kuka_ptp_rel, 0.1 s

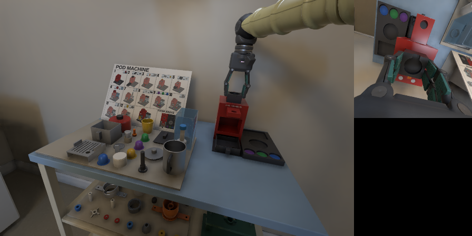R joints 111 33 65 59 -69 -88 24, 959 -333 209, 1 0 -100, 3 100 0, 56. Torso joints 548. Camera 280 -238 341, 91 18 -38, 22 -97 7

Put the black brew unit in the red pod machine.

PTP_REL {A1 -0.18, A2 0.03, A3 -0.19, A4 0.21, A5 -0.01, A6 0.40, A7 0.11}
GRIP(44.5)
